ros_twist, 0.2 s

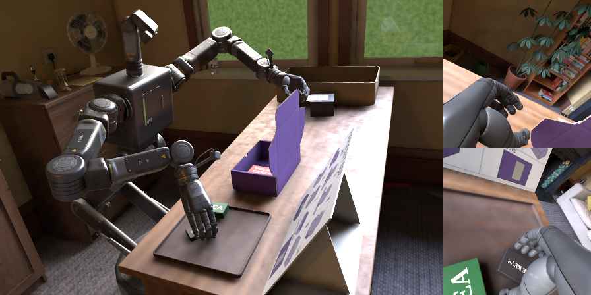R 476 -354 800, 0 0 -100, 74 -67 0, 69, tips 15 5 125, 21 89 125, 4 89 125, -13 89 121, -27 91 108. L 598 240 998, 37 -83 -41, -91 -41 2, 32, tips 15 -23 124, 21 -70 126, 4 -70 125, -12 -70 121, -27 -72 109. Base. Camera 933 -1063 1446, -42 80 -43, 90 41 -12

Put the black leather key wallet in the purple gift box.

right_twist: {linear: {x: 0.000, y: 0.000, z: 0.000}, angular: {x: 0.00, y: 0.00, z: 0.00}}
right_gripper: {position: 0.061}
right_thumb: {thumb_x: 0.000, thumb_y: 0.022, thumb_z: 0.000}
right_index: {index_x: 0.000, index_y: -0.028, index_z: 0.000}
right_middle: {middle_x: 0.000, middle_y: -0.025, middle_z: -0.001}
right_ring: {ring_x: 0.000, ring_y: -0.031, ring_z: 0.000}
right_little: {little_x: 0.001, little_y: -0.029, little_z: 0.006}
left_twist: {linear: {x: 0.000, y: 0.000, z: 0.000}, angular: {x: 0.00, y: 0.00, z: 0.00}}
left_gripper: {position: 0.032}
left_thumb: {thumb_x: 0.000, thumb_y: 0.000, thumb_z: 0.000}
left_index: {index_x: 0.000, index_y: 0.000, index_z: 0.000}
left_middle: {middle_x: 0.000, middle_y: 0.000, middle_z: 0.000}
left_ring: {ring_x: 0.000, ring_y: 0.000, ring_z: 0.000}
left_little: {little_x: 0.000, little_y: 0.000, little_z: 0.000}
cmd_vel: {linear: {x: 0.000, y: 0.000}, angular: {z: 0.00}}
